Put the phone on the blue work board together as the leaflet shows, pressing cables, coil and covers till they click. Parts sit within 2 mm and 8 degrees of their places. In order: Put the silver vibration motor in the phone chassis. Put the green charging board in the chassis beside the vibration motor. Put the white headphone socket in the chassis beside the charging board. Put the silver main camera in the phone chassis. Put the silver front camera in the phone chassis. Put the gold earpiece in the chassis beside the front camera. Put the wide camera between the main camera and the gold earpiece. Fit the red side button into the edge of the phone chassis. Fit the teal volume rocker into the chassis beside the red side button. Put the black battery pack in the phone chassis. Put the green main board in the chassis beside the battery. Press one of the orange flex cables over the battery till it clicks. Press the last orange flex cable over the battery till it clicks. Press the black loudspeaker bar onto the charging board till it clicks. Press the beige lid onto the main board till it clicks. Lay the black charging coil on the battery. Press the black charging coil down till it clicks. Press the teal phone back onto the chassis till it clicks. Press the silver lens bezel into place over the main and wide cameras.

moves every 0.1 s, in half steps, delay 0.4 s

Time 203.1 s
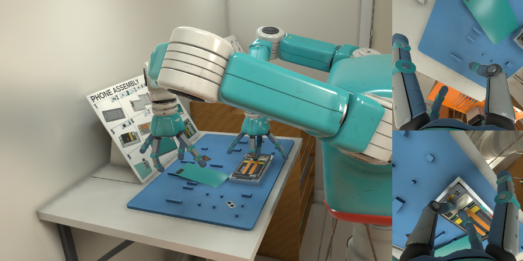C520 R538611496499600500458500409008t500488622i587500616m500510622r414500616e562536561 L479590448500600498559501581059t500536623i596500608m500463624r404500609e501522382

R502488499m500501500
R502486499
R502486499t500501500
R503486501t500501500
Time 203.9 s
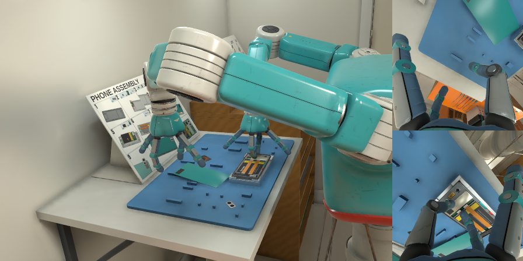C520 R537609496500600500458500409017t500485623i596500609m500515623r404500608e562535561 L479590448500600498559501581059t500536623i596500608m500463624r404500609e501522382

Rt500499500
Rt500491503m500508503
Rt500473506m500527506
Rt500458504m500546504
Rt500452498m500550498
Rt500465495m500537495
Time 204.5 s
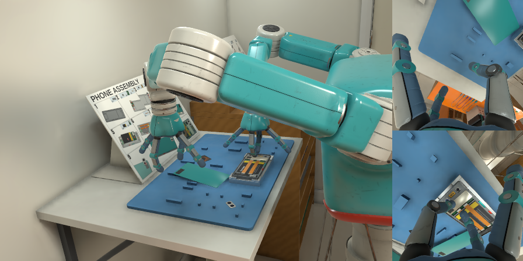C520 R538608496500600500458500409018t500484623i596500609m500516623r404500608e563535561 L479590448500600498559501581059t500536623i596500608m500463624r404500609e501522382

hold
Rt500492497
Rm500503498
R500496500500498500500t500504499m500497499
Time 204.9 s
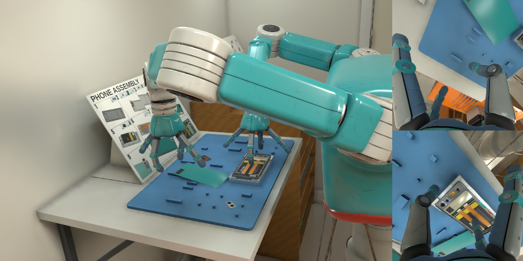C520 R538608496500600500458500409116t500434626i596500609m500564626r404500608e563535561 L479590448500600498559501581059t500536623i596500608m500463624r404500609e501522382

R491490504500492500500t500513500m500489499
R478482510500484500500m500489500e504492502
R454482521500470500500t500511500m500489500e502498503
R434484531500454500500t500507500m500489500e498508501
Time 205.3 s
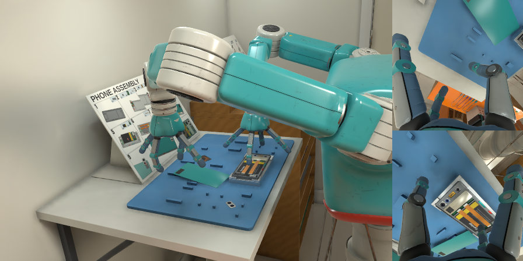C520 R537608496500600500458500409126t500427623i596500609m500572624r404500608e563535561 L479590448500600498559501581059t500536623i596500608m500463624r404500609e501522382

R419492537500444500500t500505500m500489500
R409496541501438502500t500505500m500489500
R408500542501434502500t500505500m500489500
R411506542500436500500t500507500m500489497
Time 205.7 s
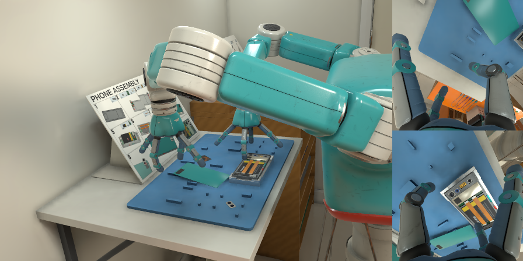C520 R530605499500600500475500403105t500441624i596500609m500559624r404500608e563534562 L479590448500600498559501581059t500536623i596500608m500463624r404500609e501521382

R416516539500440500500t500508500m500489494e476532475
R427524534501448502500t500508500m500488490e477528472
R452532522499464503500t500508498m500489490
R474536512499480503500t500507496m500496495
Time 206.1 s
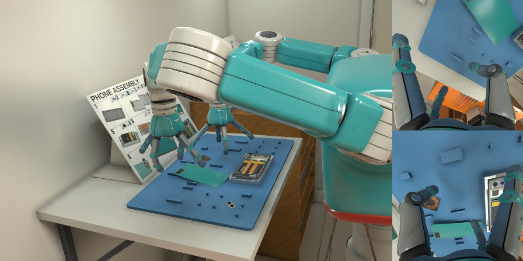C520 R511605508501600500520500402085t500448624i596500609m500547624r404500608e561539560 L479590448500600498559501581059t500536623i596500608m500463624r404500609e501522382

R491530504t500509493m500497497
R499522498t500510490m500499498
R502512499t500510494m500495497r501500501
R503508501500500500500t500512498i497500503m500485492r503500503
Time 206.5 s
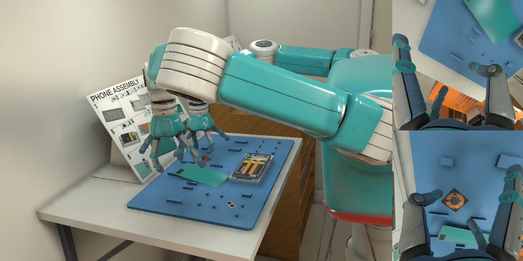C520 R497612515501600500550499414061t500457623i596500609m500532613r404500608e556546555 L479591448500600498559501581059t500536623i596500608m500463624r404500609e501522382

R502504499t500498501i501500500m500501500r501500500
R502502499t500499497m500503501
Rt500497497r499500499
hold
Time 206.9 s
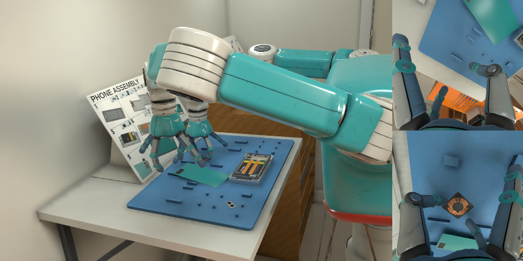C520 R497617515500600500552500414046t500469614i596500609m500529611r404500609e555550555 L479590448500600498559501581059t500536623i596500608m500463624r404500609e501522382

Rt500500499m500502501r498500498
Ri502500498r497500497
Rr497500497
R500500500
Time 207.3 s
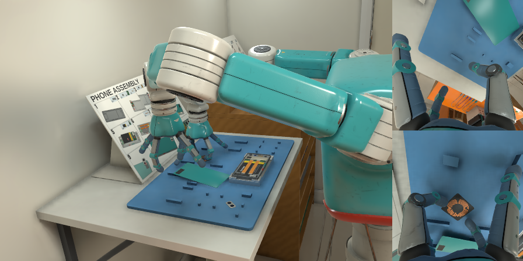C520 R497618515501600500552500414046t500470612i595500610m500529610r407500611e555551555 L479590448500600498559501581059t500536623i596500608m500463624r404500609e501522382

R500506500
R502508499
R502506499
R502504499
R502504499
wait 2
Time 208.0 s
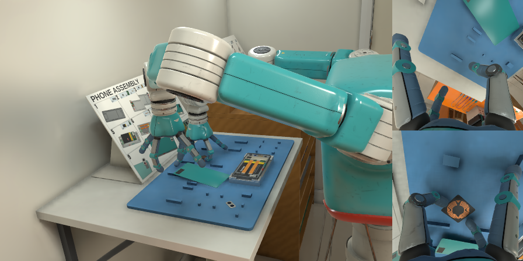C520 R497619515501600500552500414047t500470611i595500610m500530611r407500611e555551555 L479590448500600498559501581059t500536623i596500608m500463624r404500609e501522382

Rt500504500i501500499m500495500
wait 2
Rt500504500i502500498m500495500
Ri501500499m500498499r498500498
Rr499500499
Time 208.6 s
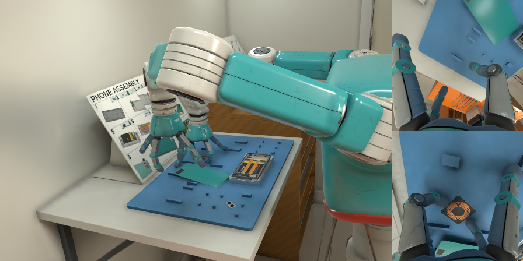C520 R497620515500600500552500414047t500470611i595500610m500530611r407500611e555552555 L479590448500600498559501581059t500536623i596500608m500463624r404500609e501522382

Ri499500500
Rt500502499r500500499
hold
R503500498500500500500
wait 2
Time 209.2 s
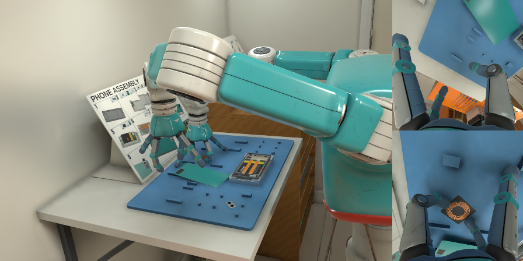C520 R496620515500600500552500414040t500473611i593500611m500527611r407500611e555552555 L479590448500600498559501581059t500536623i596500608m500463624r404500609e501522382

R503498498
R503496498
R502490499
R503486501i501500499r499500499
R503484501
R502484499
hold
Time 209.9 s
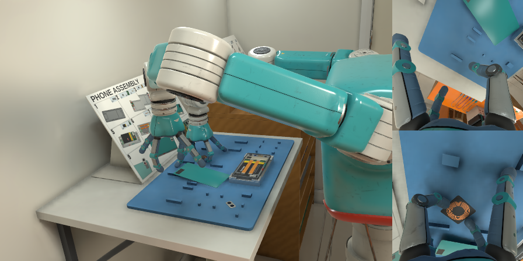C520 R497619515500600501552500414040t500473611i591500613m500527611r409500613e555552555 L479590448500600498559501581059t500536623i596500608m500463624r404500609e501522382

hold
hold
R506490501
R512482504
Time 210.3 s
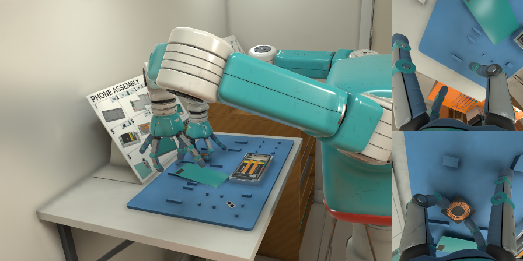C520 R497617515500600500552500414040t500473611i589500614m500527611r410500614e556550555 L479590448500600498559501581059t500536623i596500608m500463624r404500609e501522382

R532480512
R553484522e530476545
R574490532
R588494538
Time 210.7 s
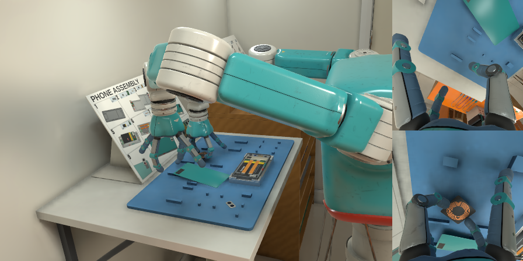C520 R497616515500600500552500414040t500473611i589500615m500527611r410500614e556550555 L479590448500600498559501581059t500536623i596500608m500463624r404500609e501522382

R585500535
R569504529
R549506520
R532506512
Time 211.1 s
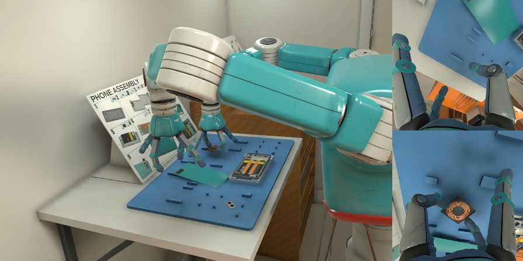C520 R510613521500600501552501414040t500473611i589500615m500527611r410500614e562546565 L479590448500600498559501581059t500536623i596500608m500463624r404500609e501522382

R519506507
R509506503
R503504501
R502502499
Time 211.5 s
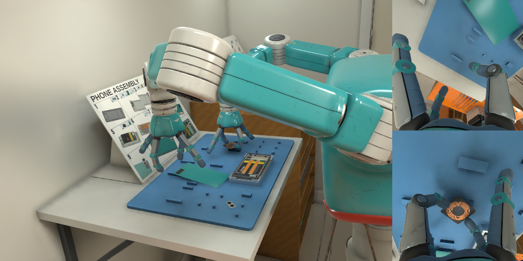C520 R522615527500600500552501414040t500473611i589500615m500527611r410500614e572544576 L479590448500600498559501581059t500536623i596500608m500463624r404500609e501522382

R502502499
R502504499
hold
R502500499
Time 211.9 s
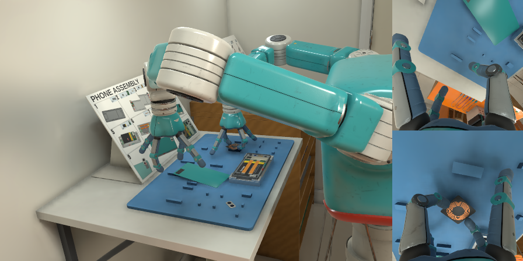C520 R524616527500600500552500414040t500473611i589500615m500527611r410500614e574545577 L479590448500600498559501581059t500536623i596500608m500463624r404500609e501522382

hold
hold
R502498499
hold
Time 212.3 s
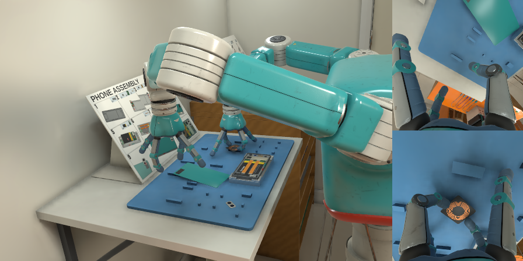C520 R524617527500600500552500414040t500473611i589500615m500527611r410500614e574546577 L479590448500600498559501581059t500536623i596500608m500463624r404500609e501522382

Rm500498499r497500498
Rt500501500i501500499m500499500r499500499
Rt500499500i501500500m500501500r499500500
Rt500497500m500502500
Rt500496500m500504501r501500501
Rt500494503i504500497m500505503r498500499
Ri505500496r496500496
Rt500497502i505500495m500503502
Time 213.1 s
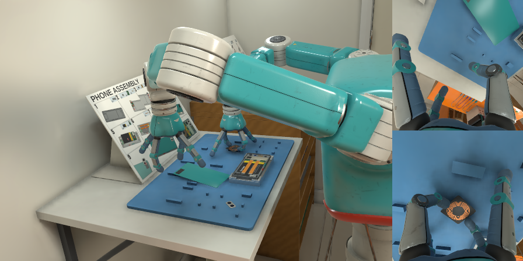C520 R524618527500600500552500414040t500473611i588500615m500527611r410500613e573546577 L479590448500600498559501581059t500536623i596500608m500463624r404500609e501522382

Ri504500497r497500497
R502494499i503500497
R502490499r497500498
R500488500
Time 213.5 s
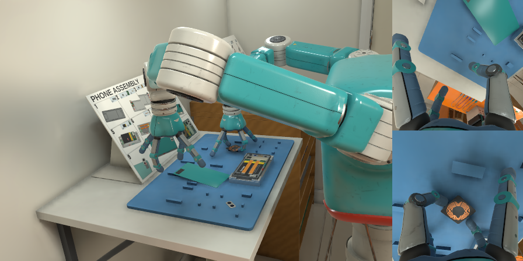C520 R524618527500600500552500414051t500467614i593500612m500532614r409500613e573546577 L479590448500600498559501581059t500536623i596500608m500463624r404500609e501522382

R500488500r496500497
R502488499i501500499r496500497
R502490499r496500496
Rr497500497
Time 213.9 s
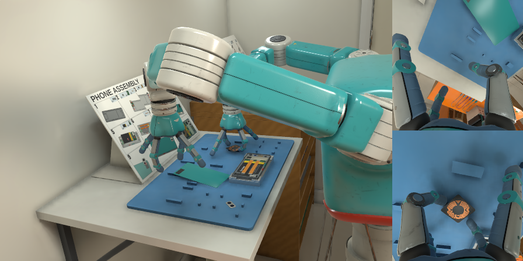C520 R524616527500600500552500414053t500467614i595500609m500533614r409500613e574545577 L479590448500600498559501581059t500536623i596500608m500463624r404500609e501522382

hold
Rr498500498
hold
R503496501
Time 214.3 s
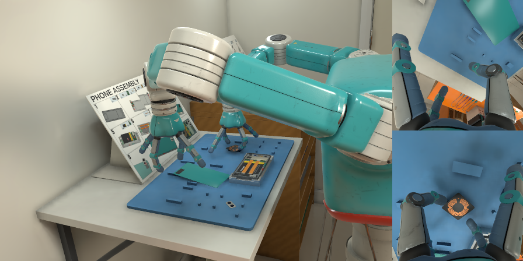C520 R524615527500600500552500414053t500467614i596500609m500533614r406500611e574545577 L479590448500600498559501581059t500536623i596500608m500463624r404500609e501522382

R503486501r498500498
R502476499500504500500
R502480499500518500500r498500498e499484496
R502490499500534500500r498500498
R502496499501552502500r496500496
R503498501500564500500
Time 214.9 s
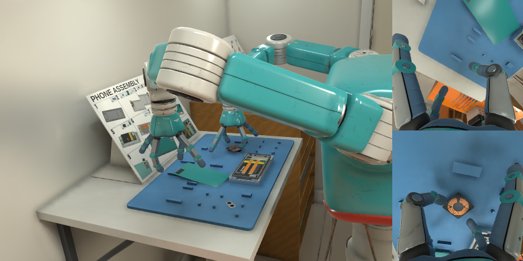C520 R524613527500600500551500414053t500467614i596500608m500533614r407500612e574544577 L479590448500600498559501581059t500536623i596500608m500463624r404500609e501522382

R503498501500570500500
R502498499500570500500
R502496499500570500500e501488497
R502496499500570500500
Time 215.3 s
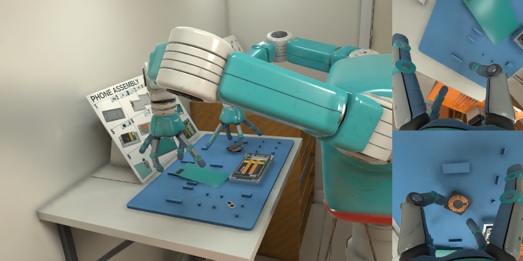C520 R524612527500600501524501403053t500467614i596500608m500533614r408500612e574542577 L479591448500600498559501581059t500536623i596500608m500463624r404500609e501522382

R502498499500560500500
R504500499500548500500
R503504501500530500500
R502510499500516500500
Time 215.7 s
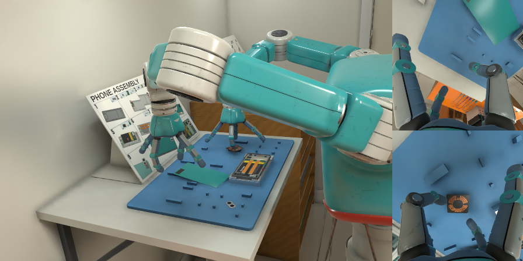C520 R524612527500600500472500404053t500467614i596500608m500533614r408500612e574541577 L479591448500600498559501581059t500536623i596500608m500463624r404500609e501522382

R502512499
R502508499
R502504499
R502502499
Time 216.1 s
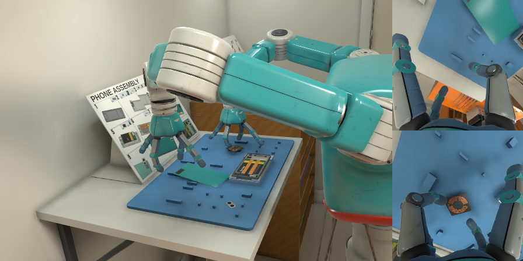C520 R524613527500600500444500417053t500467614i596500608m500533614r408500612e575540577 L479590448500600498559501581059t500536623i596500608m500463624r404500609e501522382

hold
hold
hold
R500502500
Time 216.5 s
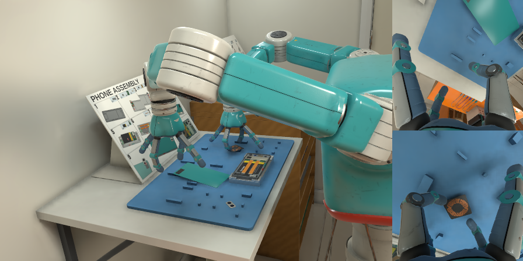C520 R525615527500600500443500418053t500467614i596500608m500533614r408500612e574542577 L479590448500600498559501581059t500536623i596500608m500463624r404500609e501522382

R500506500
R502508499
R502506499
R502504499
R502502499
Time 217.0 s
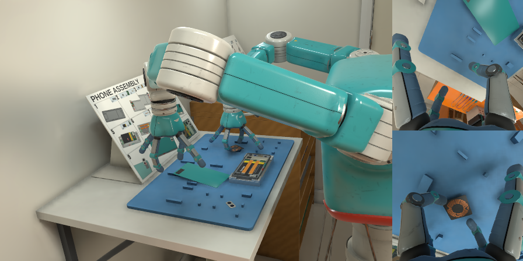C520 R524616527500600500443500418053t500467614i596500608m500533614r408500612e574542576 L479590448500600498559501581059t500536623i596500608m500463624r404500609e501522382

hold
hold
hold
Rt500505497m500496497
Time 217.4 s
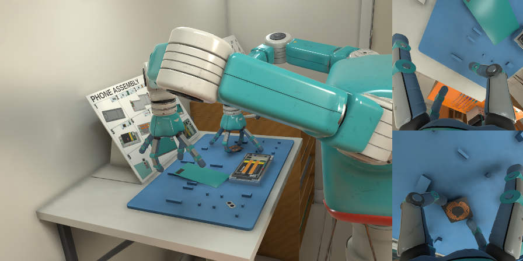C520 R524618527500600500443500418053t500467614i596500608m500533614r408500612e574543576 L479590448500600498559501581059t500536623i596500608m500463624r404500609e501522382

hold
Rm500496498
Rm500497499
Rt500501500
hold
Rt500498501i499500501m500497499r497500497
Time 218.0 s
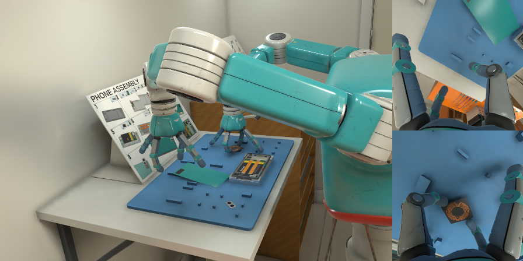C520 R524618527500600500443500418047t500470612i596500608m500531612r408500612e573543576 L479590448500600498559501581059t500536623i596500608m500463624r404500609e501522382

Ri497500502r498500498
Rt500501499i497500503m500495499r498500499
Ri497500503
Ri498500502r498500499
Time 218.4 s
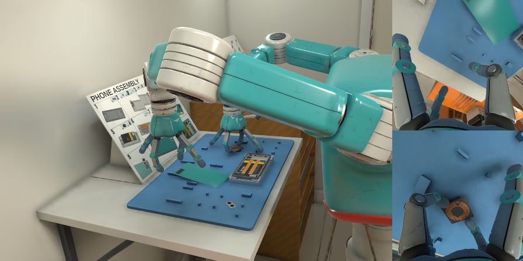C520 R524618527500600500443500418044t500471611i596500608m500528611r408500612e573543576 L479590448500600498559501581059t500536623i596500608m500463624r404500609e501522382

Ri497500503m500499499
Ri498500501
R502494499i499500501
R502486499
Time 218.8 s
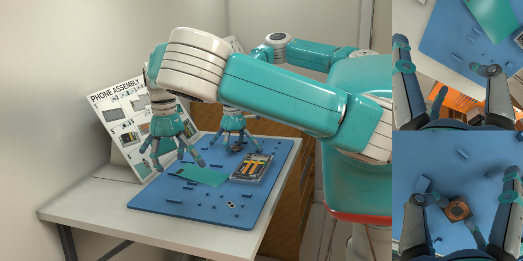C520 R524618527500600500443500418042t500470611i594500610m500526611r408500612e573543576 L479590448500600498559501581059t500536623i596500608m500463624r404500609e501522382

R502474499i499500501r499500499
R503462501i500500499
R503460491500496500500
R505466475500492500500i501500499
